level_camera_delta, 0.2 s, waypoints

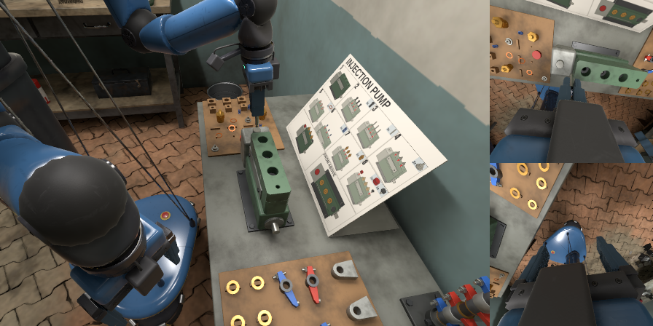R -136 409 123, 0 100 0, -56 0 -83, 94. L 39 365 507, 7 100 -3, 17 -4 -99, 8. Base. Camera 590, 2 74 67, 100 -3 0

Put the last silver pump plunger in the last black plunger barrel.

R500500500 L514498472502500504499 B500500500
